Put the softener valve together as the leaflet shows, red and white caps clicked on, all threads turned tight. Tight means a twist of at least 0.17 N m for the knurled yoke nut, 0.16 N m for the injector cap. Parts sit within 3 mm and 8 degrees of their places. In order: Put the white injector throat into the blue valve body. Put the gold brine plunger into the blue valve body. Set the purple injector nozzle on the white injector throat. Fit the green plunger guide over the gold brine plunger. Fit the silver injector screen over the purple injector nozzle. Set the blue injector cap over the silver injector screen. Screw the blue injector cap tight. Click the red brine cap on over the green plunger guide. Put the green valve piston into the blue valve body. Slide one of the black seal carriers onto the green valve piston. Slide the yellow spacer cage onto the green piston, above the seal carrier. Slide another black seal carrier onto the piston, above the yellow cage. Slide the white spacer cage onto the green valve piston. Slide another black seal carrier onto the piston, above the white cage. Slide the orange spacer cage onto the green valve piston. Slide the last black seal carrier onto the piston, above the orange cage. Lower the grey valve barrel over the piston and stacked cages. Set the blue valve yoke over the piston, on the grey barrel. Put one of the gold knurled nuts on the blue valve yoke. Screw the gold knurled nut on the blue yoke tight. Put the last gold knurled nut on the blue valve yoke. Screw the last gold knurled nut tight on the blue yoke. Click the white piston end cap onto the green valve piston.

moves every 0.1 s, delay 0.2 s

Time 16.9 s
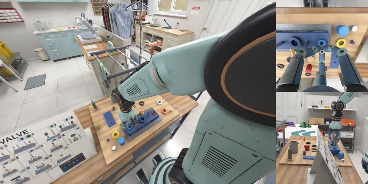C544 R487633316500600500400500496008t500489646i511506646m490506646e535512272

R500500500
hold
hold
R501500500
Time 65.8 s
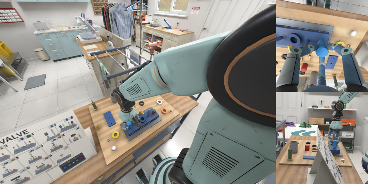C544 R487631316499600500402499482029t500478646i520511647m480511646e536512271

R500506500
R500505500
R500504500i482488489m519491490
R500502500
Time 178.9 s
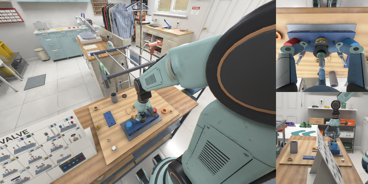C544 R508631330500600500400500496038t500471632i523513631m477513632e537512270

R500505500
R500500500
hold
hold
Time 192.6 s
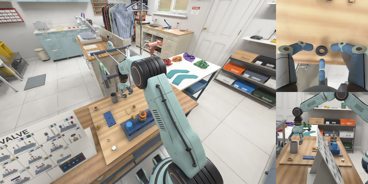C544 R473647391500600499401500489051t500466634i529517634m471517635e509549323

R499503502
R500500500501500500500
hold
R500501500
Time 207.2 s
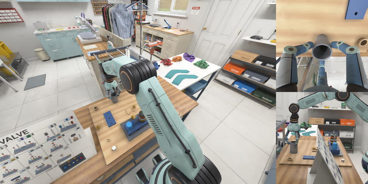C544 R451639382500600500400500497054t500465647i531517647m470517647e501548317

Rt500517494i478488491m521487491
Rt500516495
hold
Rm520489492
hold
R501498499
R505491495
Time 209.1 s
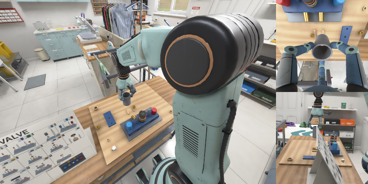C544 R483610352499600501400499497050t500467646i529517646m471516646e527517285

R535472468
R536474467
R534482468
R525504476
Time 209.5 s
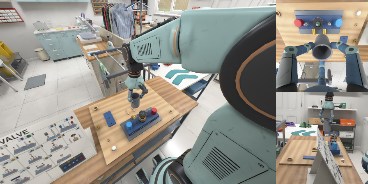C544 R499598338499600501400499497049t500468646i529516646m471516646e539511267

R514526487
R506530496
R502523499500500500500
R500511500
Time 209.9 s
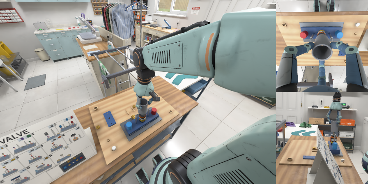C544 R508602329499600501400499497049t500468646i529516646m471516646e544510255

R500503500
hold
hold
R500500500
R500502501
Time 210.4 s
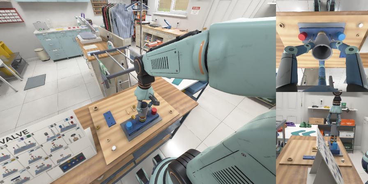C544 R508606329499600501400499497049t500468646i529516646m471516646e544510256

R501504501501499500500
R501505501
R500505500
R500505500
R500505500
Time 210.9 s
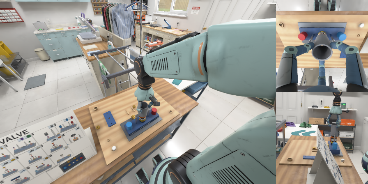C544 R508608330499600502400499496049t500468646i529516646m471516646e543510257

hold
hold
R500501500
R500508500
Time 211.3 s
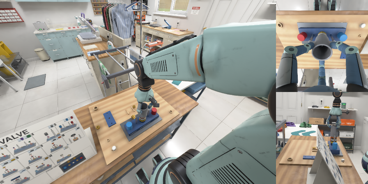C544 R508610330499600502400499496049t500468646i529516646m471516646e543510258

R500516500
R500521500
R500523500
R500524500
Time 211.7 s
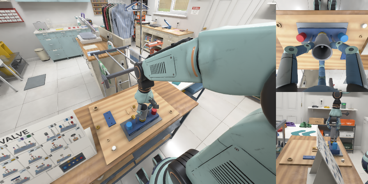C544 R508613330499600502400499496049t500468646i529516646m471516646e542510259

R500522500
R500519500
R500515500
R500508500
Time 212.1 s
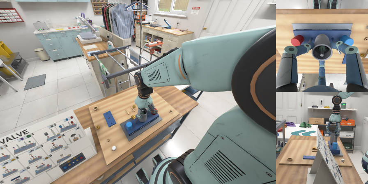C544 R508624330499600501400499496049t500468646i529516646m471516646e540511265

R500502500
Ri480490492m521489491
hold
Rt500511497i485492495m516492494
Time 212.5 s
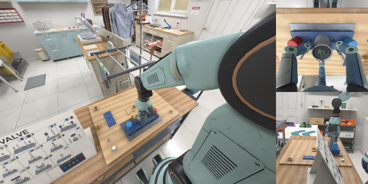C544 R508627330499600502400499496049t500468646i528516646m471516646e538511267

Rt500504499i495497499m505497499
Rt500499500i501500500m499500500
Rt500497500i502501500m497501500
Rt500495500i504502500m496502500
Rt500494500i505503500m495503500
hold
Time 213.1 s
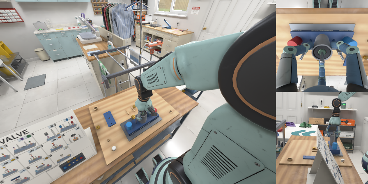C544 R508627330499600502400499496055t500465646i531517646m469517646e538511267

Rm498502500
hold
hold
R500495500
R500489500
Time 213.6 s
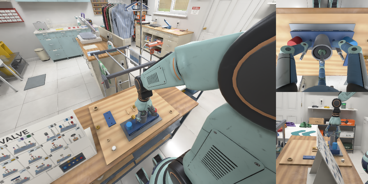C544 R508628330499600502400499496065t500460646i535520646m465520646e538511267

R500483500
R500480500
R499475500
R498474501t500493500i506504500m494503500
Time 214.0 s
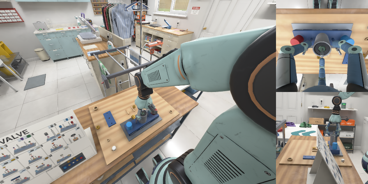C544 R508622330499600502400499496065t500460646i535520646m465520646e540511264

R492477503500499500500t500481500i516509500m484509500
R485485504499498500500t500471500i525515500m475515500
R481496505499495499500t500465500i526515501m474515501
R481505505500493498500t500477500i521513499m478513499
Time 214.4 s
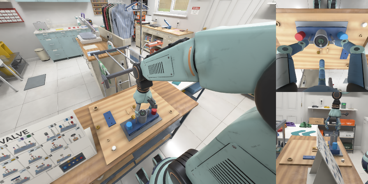C544 R507613330499600502400499495079t500452646i541524646m459523647e542510260

R479512505500492498500i512507499m488507499
R476517506500492499500
R474519507500493499500
R474519507500493499500
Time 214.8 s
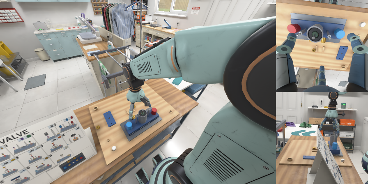C544 R497615333502600501401502485142t500418647i570541646m429541647e539511267

R475518507501493499500
R475518506501493499500
R475518506501493499500
R475518507501493498500
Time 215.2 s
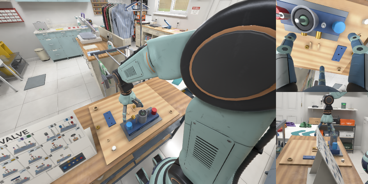C544 R486623336504600502403504474142t500418647i571541646m429541647e531514276

R475518507500493498500
R475518506500493499500
R475518506501493499500
R475519507501493499500
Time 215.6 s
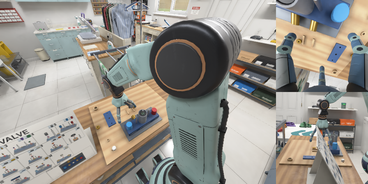C544 R475631339507600503407507464142t500418647i571541646m429541647e522518285

R475518507501493499500
R476518506501494499500
R478516505501494499500
R480514505501494499500
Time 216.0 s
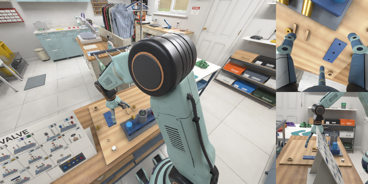C544 R465638341509600504411510456142t500418647i571541646m429541647e513524292

R486512504501496500500
R491510502500497500500
R495508501
R497507501
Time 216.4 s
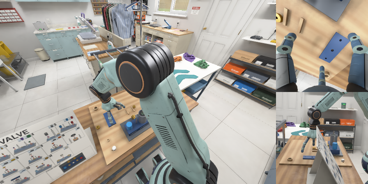C544 R457645343510599506415512448142t500418647i571541646m429541647e505530296

R499504501
R500502500
hold
hold
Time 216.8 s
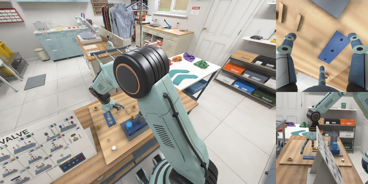C544 R456647344510599506416511448142t500418647i571541646m429541647e503531297

R500507500
R500514500
R500516500
R500512500
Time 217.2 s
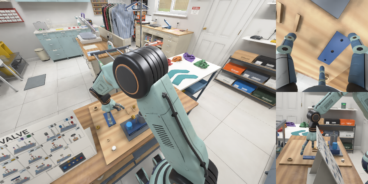C544 R456649344510599506416511448142t500418647i571541646m429541647e503532298

R501507499
hold
hold
hold
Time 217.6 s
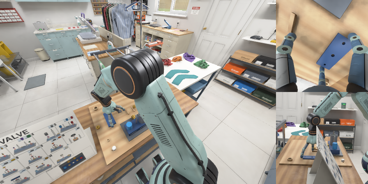C544 R456654344510599506416511448142t500418647i571541646m429541647e501534299

hold
R500501500
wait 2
Rt500505500i495497500m505497500
hold
Rt500505499i495497500m505497500
Rt500502501i494497503m506497503
Rt500512504i480489506m521489506
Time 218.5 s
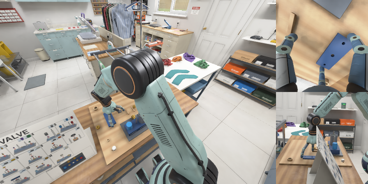C544 R456654343509599506416511448142t500422647i569539646m430540646e501534299

Rt500524504i464480505m537480505
Rt500533502i451473500m549473501
Rt500526500i448476499m551476500
Rt500511500i453484500m547483501
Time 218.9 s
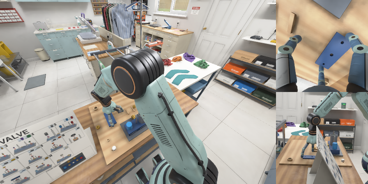C544 R456654344509599506416511448133t500431649i568536647m431536647e501534299

Rt500468496i501510498m500509498
Ri501513498m501512498
Ri500514498m501514498
Ri498509499m503509499
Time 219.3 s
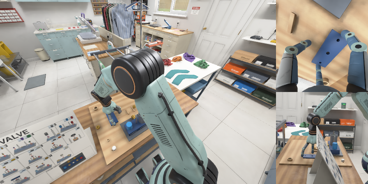C544 R456654344509599506416511448113t500450651i568523648m431524648e501534299

Ri495508499m505508499
Ri493507500m507507500
Ri493505501m507505501
Ri492501502m508502502
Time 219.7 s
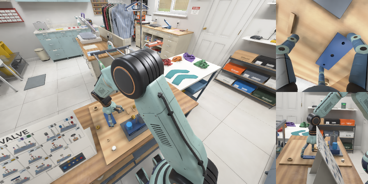C544 R456654343510599506416511448140t500425647i570539645m431539645e501534299

Ri491499503m509499503
Ri490497503m510497503
R500498500t500503500i493495503m507495503
R500489500i496494503m504494503
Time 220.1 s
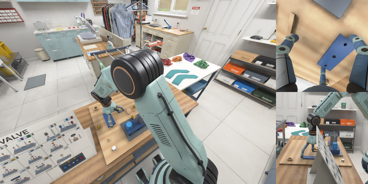C544 R456654343510599506416512448142t500425646i569545644m431545644e501534299

R501477500
R505464498t500501500
R511458496500502500500t500501500i497498501m503498501
R519461493500514500500t500501500i497499501
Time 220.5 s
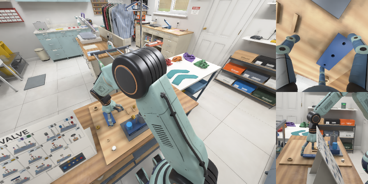C544 R456651343510599506416512448140t500427647i569541645m431540645e503532297

R526467491500526501500t500499500i494497502m506497502
R534470489499532501500t500503502i487494504m513494504
R540470486499534501500t500509503i480490505m520490505
R542469485499535500500t500512503i477489505m523489505
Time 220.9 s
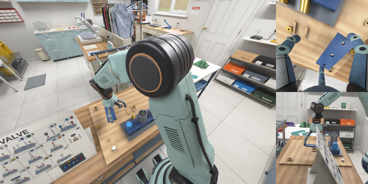C544 R463633341510599505407511465138t500428647i570539645m431538645e513523290

R543469485500535500500t500509501i477491504m523491504
R543470485500534500500
R543470485500534501500i477494504
R543470485500535501500
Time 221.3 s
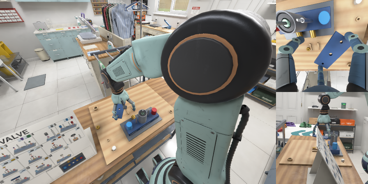C544 R481619334509600499402509516125t500439650i568532647m432532647e528515279

R542471485500535500500
R537476487500536500500
R531485489500535500500
R526504492500522500500
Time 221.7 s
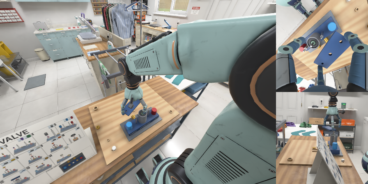C544 R499607328505600496423507563123t500441649i568531647m432531647e541511264

R520522494499508500500
R511526497
R503521499500500499500
R500511500
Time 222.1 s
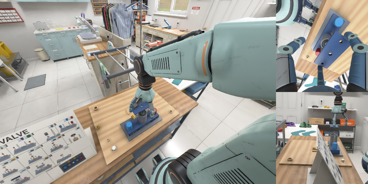C544 R511607324502600494448506585123t500441649i568531647m432531647e544510256

hold
hold
hold
hold
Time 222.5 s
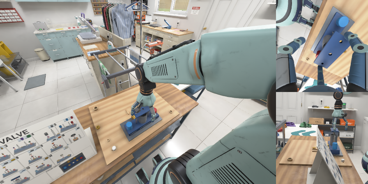C544 R512613323503600494448507585123t500441649i568531647m432531647e543510258

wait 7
R500501500500499500500
R500503500
R500505500500499500500
R500506500
R500506500
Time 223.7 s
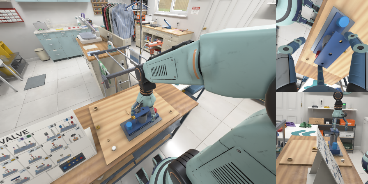C544 R512614323503600494447507585123t500441649i568531647m432531647e543510258

R501505500
R500505500
R500505500
R500506500
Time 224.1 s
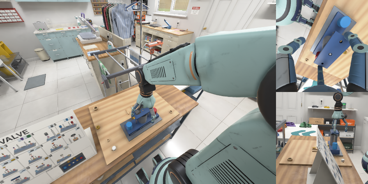C544 R512616323504600494447507584123t500441649i568531647m432531647e542510259

R500506500
R500506500
R500505500
R500505500
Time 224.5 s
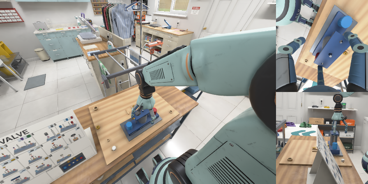C544 R512619323504600494447507585123t500441649i568531647m432531647e542511260

R500505500
R500505500
R500504500
R500502500
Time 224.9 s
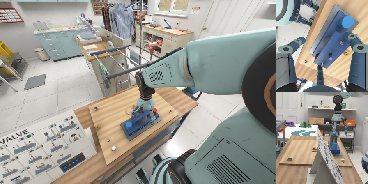C544 R512621323504600494447507585123t500441649i568531647m432531647e541511262

R500500500
hold
hold
hold
hold
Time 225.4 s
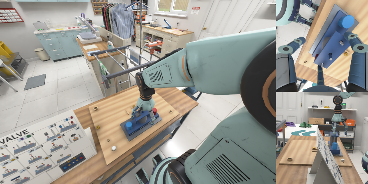C544 R512622324503600494447507585123t500441649i568531647m432531647e541511262

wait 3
R500500499t500499500i480492504m519492504
R501500498t500491500i489497504m511497504
Rt500482498i499504501m501504501
R502500497t500480497i504507499m496507499
R502501497i504507499m496507499
R501501498i503507499m497507499
R501500498i500505500m501506500
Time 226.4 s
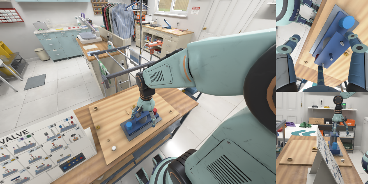C544 R512622323503600494447507585135t500428649i570533647m430532647e541511261

R502500497i498502500m502503500
hold
hold
hold
